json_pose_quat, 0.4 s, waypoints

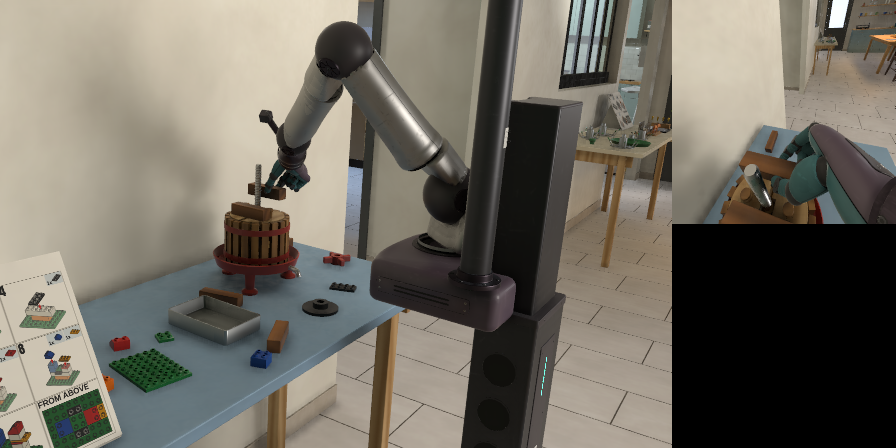R 581 -100 239, 62 0 -78, 0 -100 0, 12, tips 15 27 124, 15 65 126, 6 45 63, -11 43 56, -22 42 51. Base. Camera -460 1214 620, 52 -81 -27, -83 -56 5
{"arm": {"position": [0.581, -0.100, 0.239], "rotation": [0.002, -0.944, -0.001, -0.331], "gripper": 0.012, "thumb": [0.015, 0.027, 0.124], "index": [0.015, 0.065, 0.126], "middle": [0.006, 0.045, 0.063], "ring": [-0.011, 0.043, 0.056], "little": [-0.022, 0.042, 0.051]}, "base": [0.000, 0.000, 0.000]}

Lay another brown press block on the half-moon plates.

{"arm": {"position": [0.581, -0.094, 0.230], "rotation": [0.003, -0.944, -0.001, -0.331], "gripper": 0.000, "thumb": [0.016, 0.042, 0.120], "index": [0.018, 0.050, 0.121], "ring": [-0.011, 0.044, 0.055], "little": [-0.021, 0.041, 0.052]}}
